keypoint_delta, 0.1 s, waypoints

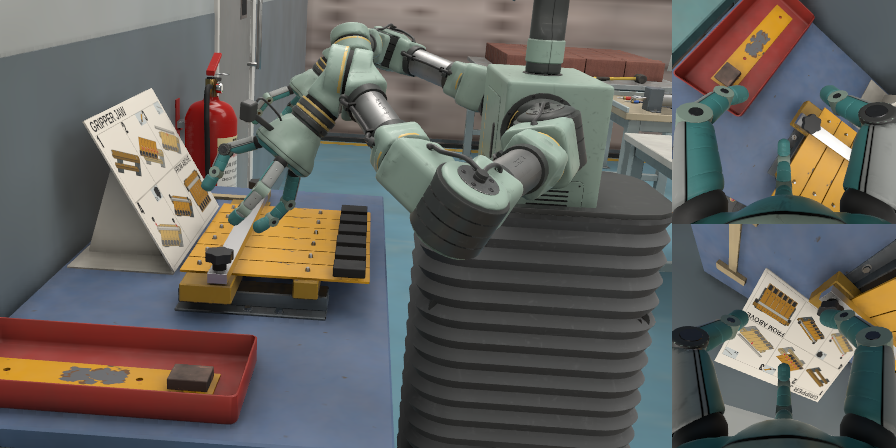R -111 313 1634, -63 78 4, 1 6 -100, 89, tips 0 -52 146, 46 26 146, -46 26 146. L -122 312 1049, -61 77 -16, -74 -50 44, 89, tips 0 53 147, 45 -26 147, -45 -26 147. Base. Camera 516, 2 30 95, 100 -5 0

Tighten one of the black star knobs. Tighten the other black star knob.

R502500502496497500500499500t500500500i500500500m500500500 L501500499495496498502503498t500500500i500500500m500500500 B500500500
